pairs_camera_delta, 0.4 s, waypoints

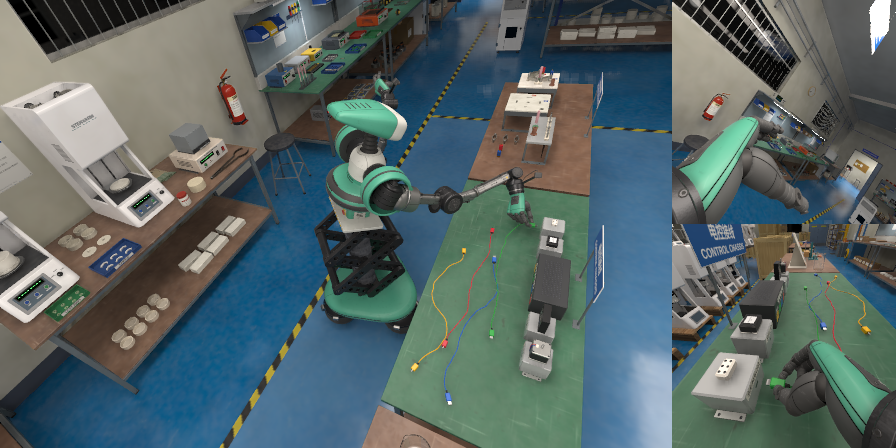R 833 -4 1436, 61 76 22, -61 63 -48, 1, tips 16 36 122, 16 59 124, 7 45 63, -10 42 56, -22 42 51. L 276 -767 1766, 50 -61 62, 84 51 -18, 96, tips 15 12 123, 21 -106 124, 4 -106 125, -13 -107 122, -28 -104 102. Base. Camera 1170, -18 -71 -68

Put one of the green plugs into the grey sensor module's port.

R: position x=+3 y=+1 z=+0 rotation rx=+0.3 ry=-0.2 rz=+0.0 grip=-1 thumb thumb_x=+5 thumb_y=+36 thumb_z=-20 index index_x=+8 index_y=-37 index_z=-23 middle middle_x=+0 middle_y=+0 middle_z=+0 ring ring_x=+1 ring_y=-1 ring_z=+0 little little_x=+1 little_y=-1 little_z=+0 | L: position x=+0 y=+0 z=+0 | base forward=+0 left=+0 turn_left=+0.0
